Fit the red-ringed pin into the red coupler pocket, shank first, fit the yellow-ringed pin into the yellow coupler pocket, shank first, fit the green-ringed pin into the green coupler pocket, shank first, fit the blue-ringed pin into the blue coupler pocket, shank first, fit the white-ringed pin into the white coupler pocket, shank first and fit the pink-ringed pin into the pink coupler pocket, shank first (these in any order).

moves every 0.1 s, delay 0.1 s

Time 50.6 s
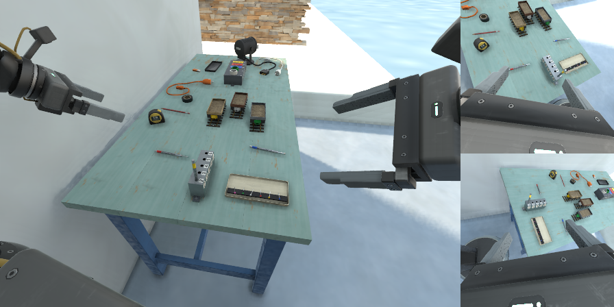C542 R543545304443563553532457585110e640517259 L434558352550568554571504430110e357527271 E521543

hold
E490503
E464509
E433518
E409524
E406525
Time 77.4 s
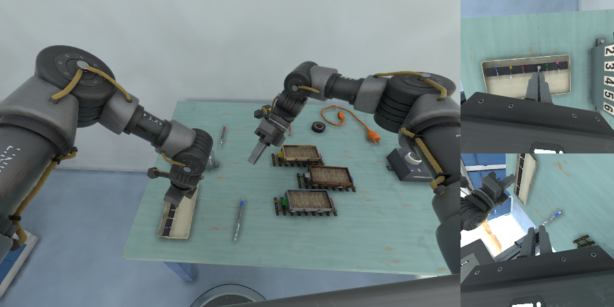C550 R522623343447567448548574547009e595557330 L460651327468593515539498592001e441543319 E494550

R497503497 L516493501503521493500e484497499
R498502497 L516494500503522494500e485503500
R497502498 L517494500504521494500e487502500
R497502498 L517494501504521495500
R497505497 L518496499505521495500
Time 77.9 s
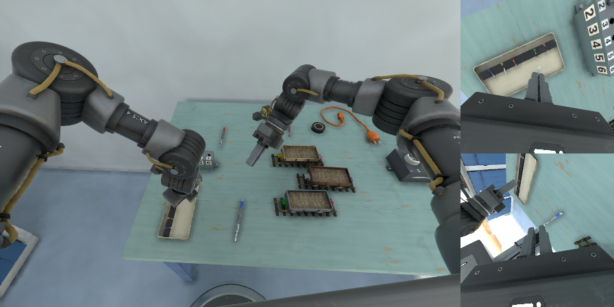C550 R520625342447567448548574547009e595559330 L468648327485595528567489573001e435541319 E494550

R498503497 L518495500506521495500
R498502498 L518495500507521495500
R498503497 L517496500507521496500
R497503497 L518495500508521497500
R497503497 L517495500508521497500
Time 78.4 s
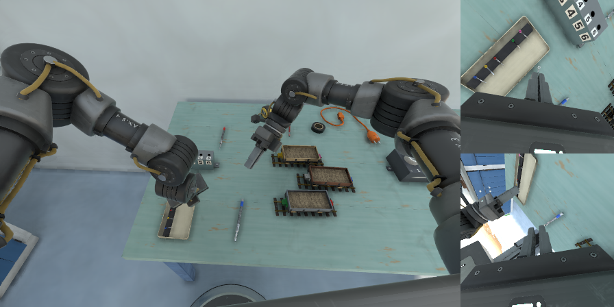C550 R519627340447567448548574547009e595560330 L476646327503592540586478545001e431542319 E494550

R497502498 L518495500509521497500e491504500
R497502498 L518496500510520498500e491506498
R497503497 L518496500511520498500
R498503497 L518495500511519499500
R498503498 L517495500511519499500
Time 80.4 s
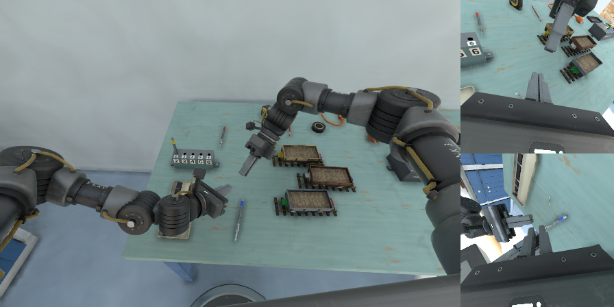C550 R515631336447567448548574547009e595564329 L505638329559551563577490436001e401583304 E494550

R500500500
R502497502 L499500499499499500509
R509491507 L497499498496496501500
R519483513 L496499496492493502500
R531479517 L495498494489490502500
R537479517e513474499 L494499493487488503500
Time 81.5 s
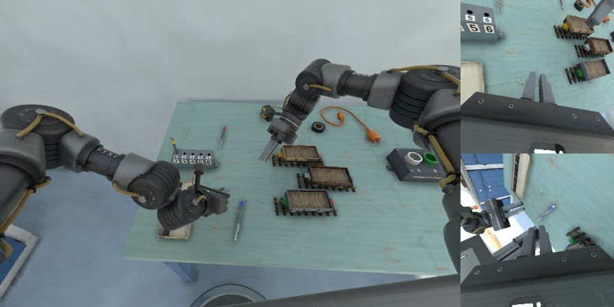C550 R531622344447567448548574547009e601553329 L501638326544567560588481457009e416564315 E494550

L497513504484485504500
L498513502484485504500
L498512502485485505500
L499512500485485504500
L500511500485486504500
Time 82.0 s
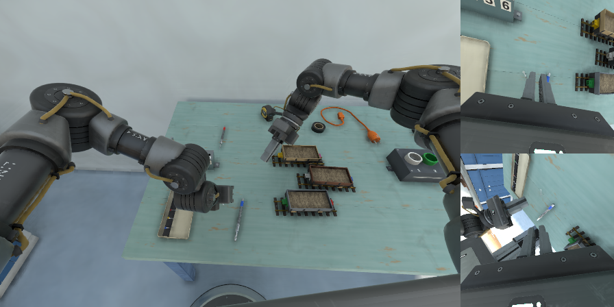C550 R532622344447567448548574547009e601553329 L500643328527583549596478484009e432557319 E494550

L500511499485486503500
L499512499485486503500
L499512498485486503500
L499511498485486503500
L499511498485486503500
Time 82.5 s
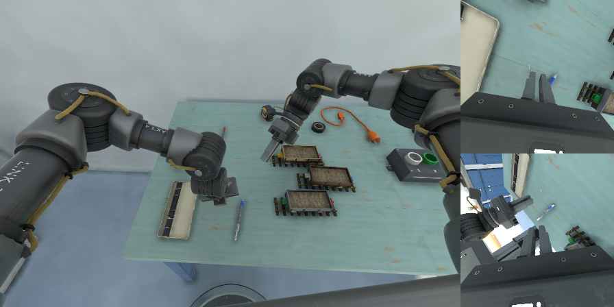C550 R532622344447567448548574547009e601553329 L500650328511595530598484514009e438558319 E494550

L499511498485486503500
L499511497485486503500
L499510497486486503500
L499508497488489503500
L500506498491492502500
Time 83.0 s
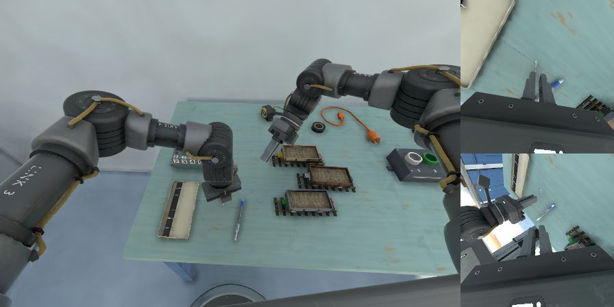C550 R532622344447567448548574547009e601553329 L499655327502600508592495539009e443562319 E494550

L500504498495495501500
hold
L500500500
hold
hold
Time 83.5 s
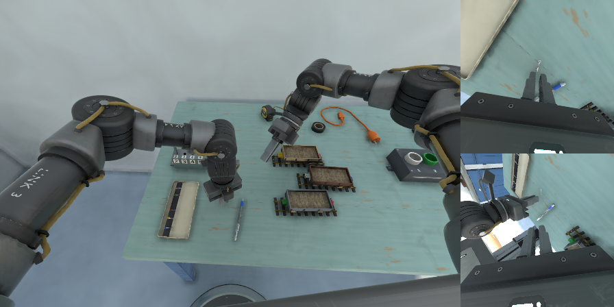C550 R532622344447567448548574547009e601553329 L499657326500600500589500547009e445563318 E494550

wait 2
L499506500
L499513500
L499517500
L500516500
L500511500
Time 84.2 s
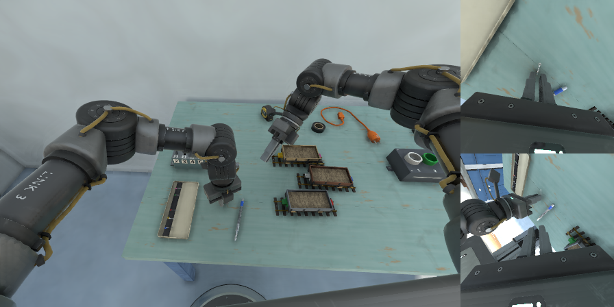C550 R532622344447567448548574547009e601553329 L499661326500600500589500547009e445566318 E494550

L500506500
L500502500
hold
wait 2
L500500500500500500497
hold
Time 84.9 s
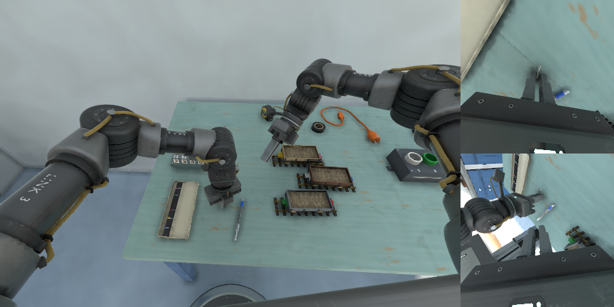C550 R532622344447567448548574547009e601553329 L499663326500600500589500546009e446568317 E494550

hold
L500501500500500500497
hold
hold
L500498500
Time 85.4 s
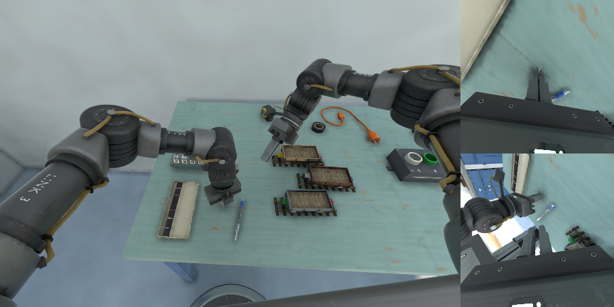C550 R532622344447567448548574547009e601553329 L499663326500600500589500547001e446568317 E494550

L500495500
L500489500
L500484500
L500483500
L499485499e501486503
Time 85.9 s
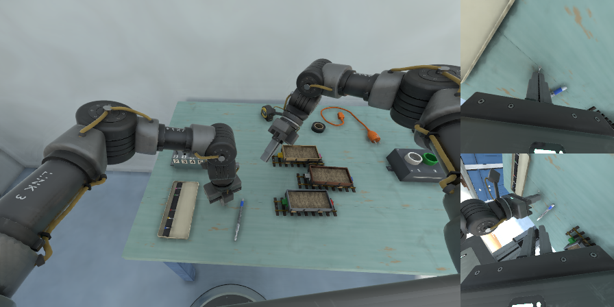C550 R532622344447567448548574547009e601553329 L499659326500600500589500546001e445566318 E494550

L499491499e501490502
Le500494501
L500499500
hold
hold
R498501499 L500498500502504500500
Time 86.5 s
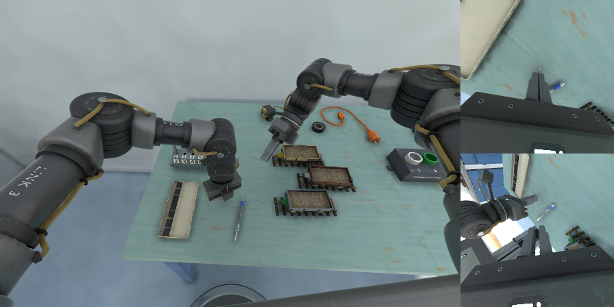C550 R532622344447567448548574547009e601553329 L499656326500600500589500546001e445562318 E494550

R496502498 L500495501505508500500
R493503497 L501492502509513499500
R491504496 L501490502511516498500
R490505496 L502489501512518498500
R490505495 L502489501512519498500
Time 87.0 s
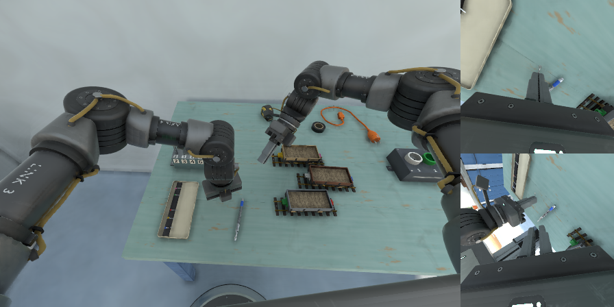C550 R529623343447567448548574547009e600554329 L500653327503599511595494530001e443559319 E494550

R490505495 L503489501512519498500
R491505495 L503489501511519498500
R491505496 L504489501511519498500
R490505496 L504489501512519498500
R490505496 L504489501512518498500
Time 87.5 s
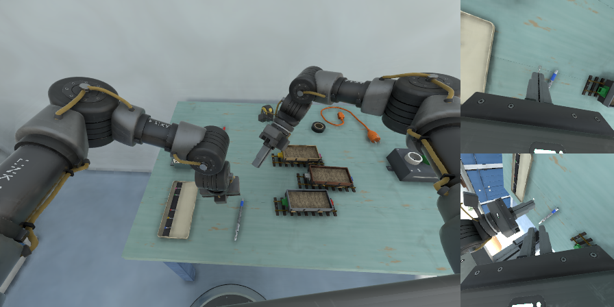C550 R525626341447567448548574547009e599557329 L501648327511596526599489501001e440555319 E494550

R490506495 L505489500512518498500
R491505495 L506489501512518498500
R490505495 L507489500512519498500
R490505496 L507489501512519498500
R490505495 L507490501512519498500
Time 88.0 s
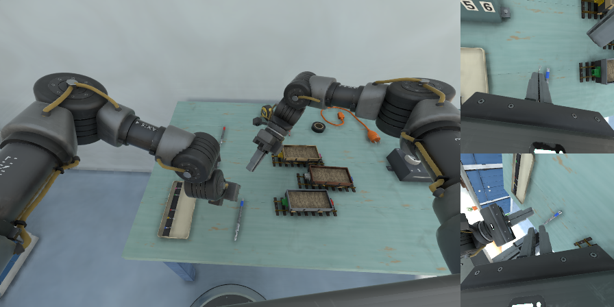C550 R521628339447567448548574547009e597560329 L503643328523589539595489469001e435553319 E494550

R491505495 L508490502512519498500
R491505495 L509491502512518497500e479506496
R491506496 L510492504512518497500
R490505496 L510494504511518498500
R492504496 L510495505509515498500
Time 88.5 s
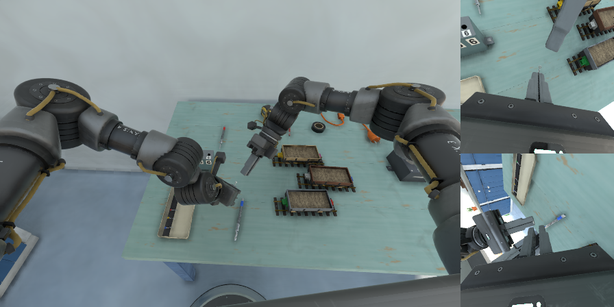C550 R516631337447567448548574547009e595562329 L507639329539579547581495441001e426555318 E494550

R494503497 L508497505506511498500
L505499504503505499500
hold
hold
hold
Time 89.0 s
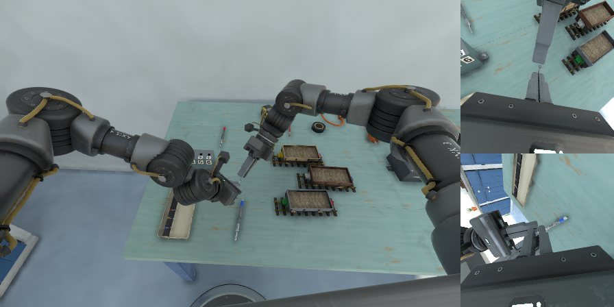C550 R514632336447567448548574547009e594564330 L511637331547574547571500429001e421558317 E494550

hold
hold
hold
hold
R498503497
R496506494500499500500
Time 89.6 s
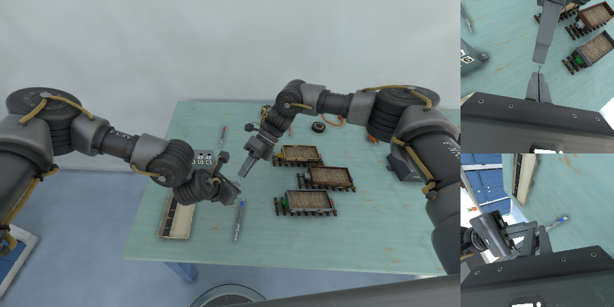C550 R514632336447567448548574547009e594564330 L511637331547574547571500429001e421558317 E494550

R496506493
R497503496
hold
hold
R500500500500500500497
hold
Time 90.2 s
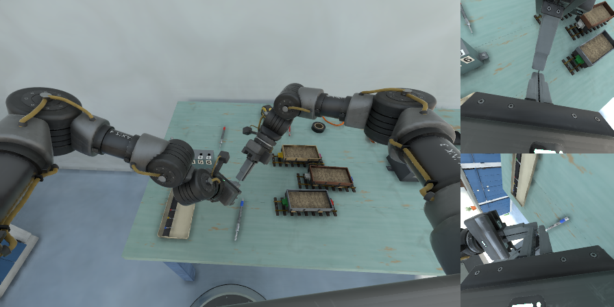C550 R513634334447567447547574547009e594565329 L511637331547574547571500429001e421558317 E494550

hold
R500500500500500500497
L500499500500500500510
L500499500500500500509
R500500500500500500507
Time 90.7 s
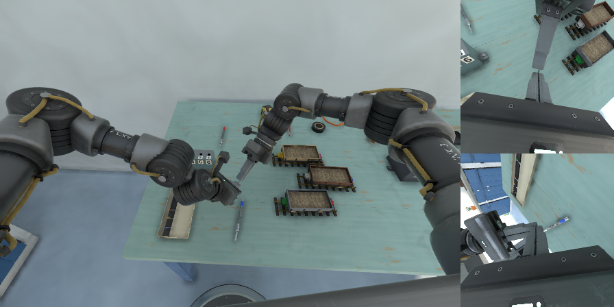C550 R513634334447567447547574547001e593565329 L511637331547574547571500429001e421558317 E494550

L500500499
hold
hold
hold
hold
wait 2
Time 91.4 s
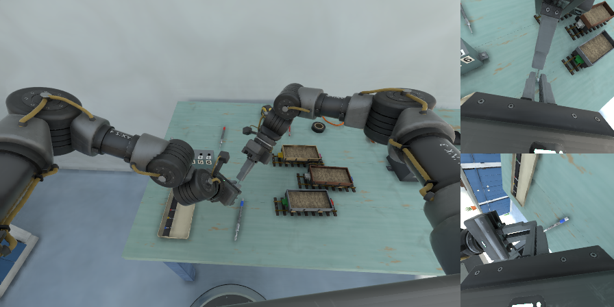C550 R513634334447567447547574547001e593565329 L511637331547574547571500429009e421558317 E494550

hold
R508496504502498499500 L496497498498498500500
R518493508505496498500 L492495495496494499500
R530492512510492496500 L487495494492489499500
R538495511513489494500 L485497494489485499500
R541498512515487493500 L484499495487483500500
R543500511515487493500 L484501495487482500500
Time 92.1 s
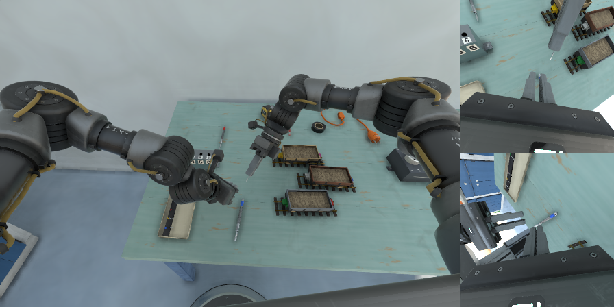C550 R522632338455574451546567559001e596558330 L507636329543578546578493438009e421555317 E494550

R544502511515486493500 L484503495487481500500
R544502511515487492500 L483503496488481500500e508487502
R544503511516487492500 L483503496489480500500e509487503
R543504510516487492500 L483503496490480500500
R543505509516486493500 L484504496490480500500
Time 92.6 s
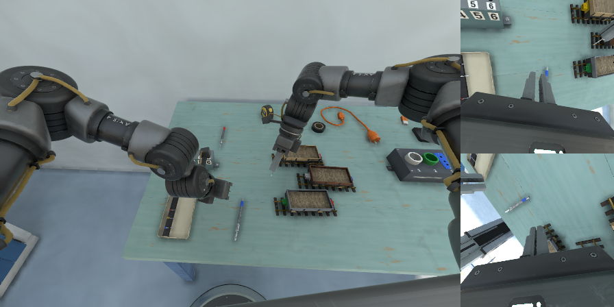C550 R540632342472588462538547580001e603547328 L500637327532586540592483464009e425549318 E494550

R543506510515486493500 L483505497490480501500
R543507510515487493500 L483505497491479501500
R542508510515487492500 L483505497491479501500
R542510510516487492500 L484505497492479502500
R540511509515488493500 L484505497492479502500
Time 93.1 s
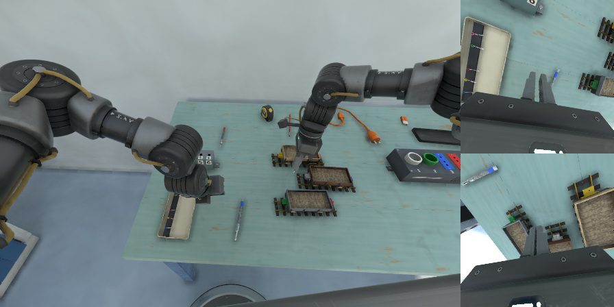C550 R561635347489598481523521595001e613543324 L492639325519592535598480499009e427547318 E494550

R531513507512491495500 L484505497493479502500
R522514505507494496500 L484506497494479502500
R510510503504497498500 L484506497494479503500e508498501
R504504502e501498499 L483507497495478503500e508498501
L483506498495478503500e509496501
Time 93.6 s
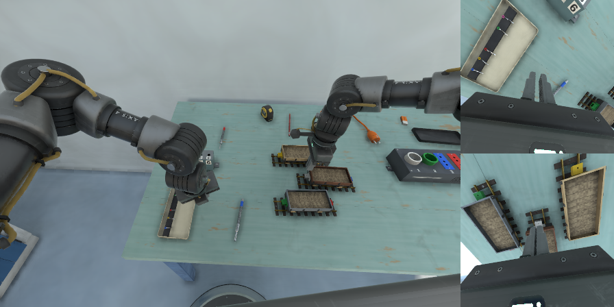C550 R576642351499600499508501600001e619544320 L483642324504596527592485537009e429547319 E494550

L484506497496478503500e512492501
L484506497496479504500e513492501
L485507497497479504500e509497500
L485507497497479504500
L485507497498478504500e510501500
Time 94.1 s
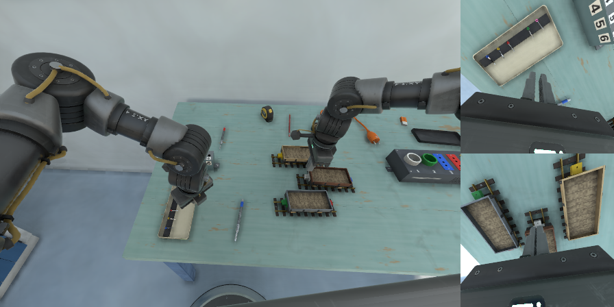C550 R576642351499600500508500600001e619543320 L476646322491598520573493568009e433545319 E494550

L485505498499478505500e512493501
L484508497499478506500e512497501
L485509497499479506500e509503501
L485510497500479506500
L486508498501478506500e511505500
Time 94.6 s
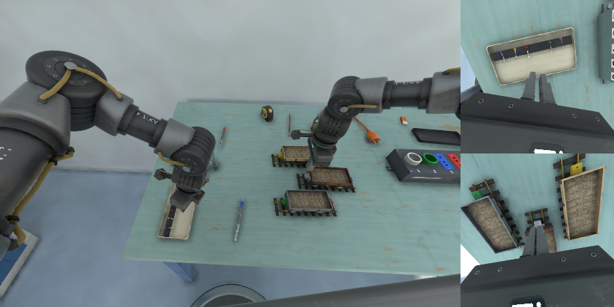C550 R576642351499600500508500600001e619543320 L469649321477597511545500589009e438545320 E494550

L487509497501478506500e514502500
L488509497502479507500e515505500
L489509498502480507500e512509500
L491514498502485505500e508514500
L492514499501491503500
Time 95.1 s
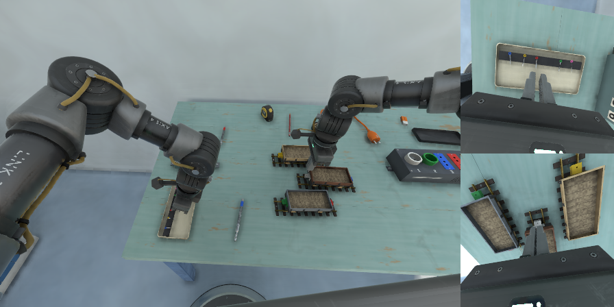C550 R576642351499600500508500600001e620543320 L463653320466594504515501599009e443548319 E494550

L495510500500496502500
hold
hold
hold
hold
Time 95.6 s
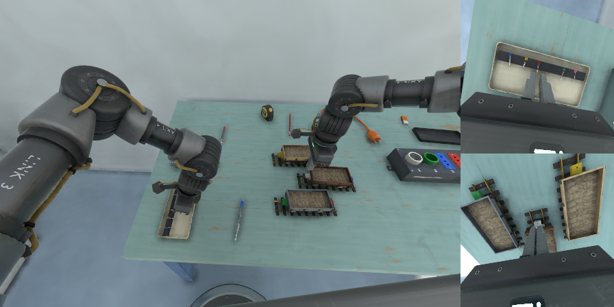C550 R576641351499600500508500600001e620543320 L461656320461592501503500600009e445551319 E494550

hold
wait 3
R500506499 L496504499
R500511499 L492508499501500499500
R500514499 L490511499
R500511501500499500500 L491509501
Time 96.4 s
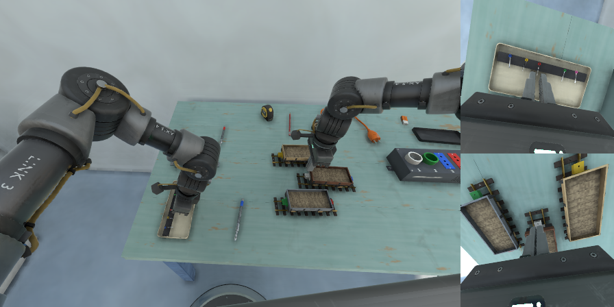C550 R576642351499600500508500600001e619544320 L460657320461592501503500600009e444552319 E494550

R501508500 L495506500
R501505500 L498503500
hold
L500501500
hold
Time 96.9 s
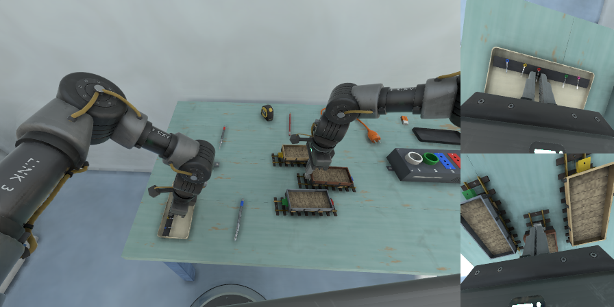C550 R576647351499600500507500600001e619546320 L457660320462593502503500600009e442553319 E494550

hold
hold
L500499500500500500497
hold
R499500500
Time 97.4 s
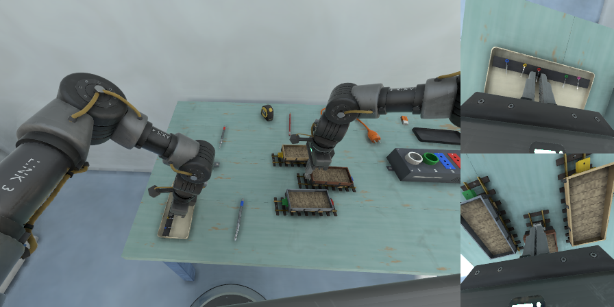C550 R576647351499600500507500600001e619546320 L457661320462593502503500600005e442554319 E494550

L500500500500500500497
hold
R500501500
R500503500
R500503500
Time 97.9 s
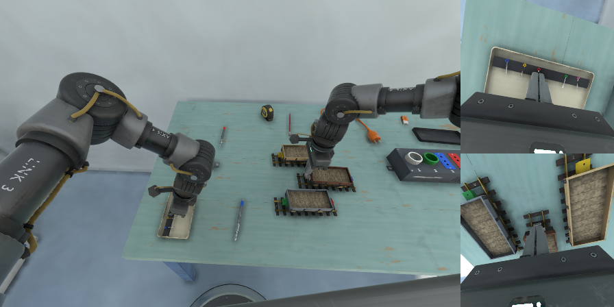C550 R576647351499600500507500600001e619546320 L457661320462592502503500600001e442553319 E494550

R500503500
hold
hold
hold
R500504499 L500498499
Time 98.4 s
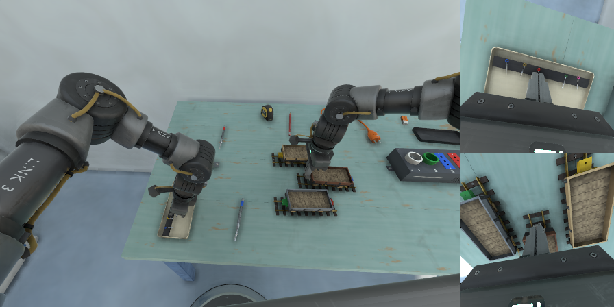C550 R576648351499600500507500600001e619547320 L457661320462592502503500600001e442553319 E494550

R500509499 L500495499
R500512499 L500489500
R500511500 L500484500
R500508500 L500483500
R500505500 L499485500
